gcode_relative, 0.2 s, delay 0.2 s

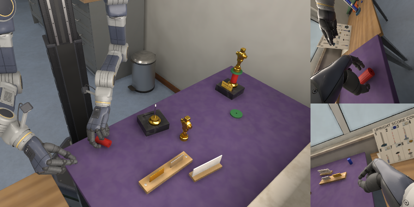R 532 -124 141, 14 81 -57, 99 -17 0, 0, tips 14 38 123, 18 52 126, 6 43 74, -10 40 66, -21 38 59. L 389 7 29, 22 16 -96, -59 81 0, 52, tips 15 -13 124, 24 -80 125, 6 -80 125, -10 -40 67, -21 -39 60. Base. Camera 1041 -137 774, -66 38 -65, 47 88 5

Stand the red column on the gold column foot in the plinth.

T1 M100 (thumb) 0.6 1.8 -0.1
T2 G91 G1 X0.0 Y-0.1 Z-0.6 A0.0 B0.0 C0.0 S52.3
